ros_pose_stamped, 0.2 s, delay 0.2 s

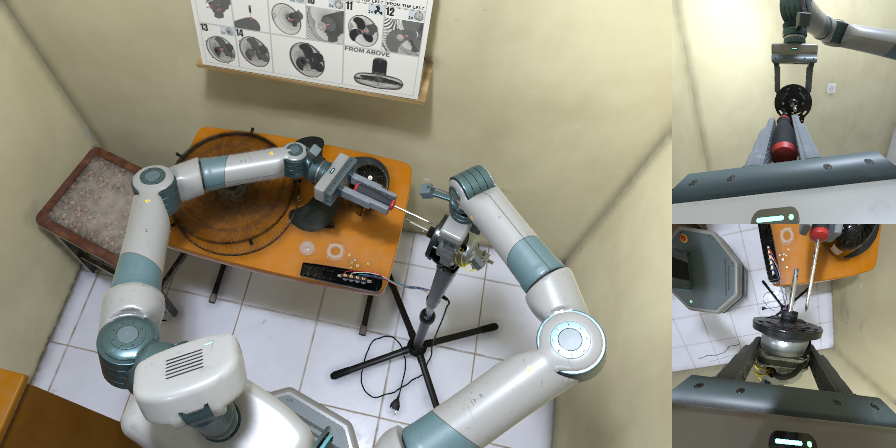R 640 -181 984, 0 -2 -100, 100 -2 0, 81. L 666 3 973, 1 -100 3, -99 0 16, 30. Base. Camera 37 -262 2259, 36 24 -90, 50 -87 -3
right_pose: {position: {x: 0.6396, y: -0.1815, z: 0.9839}, orientation: {x: 0.713, y: 0.701, z: -0.007, w: 0.007}}
right_gripper: {position: 0.0815}
left_pose: {position: {x: 0.6659, y: 0.0029, z: 0.9734}, orientation: {x: 0.532, y: -0.449, z: 0.466, w: 0.545}}
left_gripper: {position: 0.0299}
base: {forward: 0.0000, left: 0.0000, turn_left: 0.000}

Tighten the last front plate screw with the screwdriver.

right_pose: {position: {x: 0.6399, y: -0.1811, z: 0.9838}, orientation: {x: 0.713, y: 0.701, z: -0.006, w: 0.007}}
right_gripper: {position: 0.0715}
left_pose: {position: {x: 0.6675, y: 0.0036, z: 0.9821}, orientation: {x: 0.684, y: -0.125, z: 0.137, w: 0.706}}
left_gripper: {position: 0.0201}
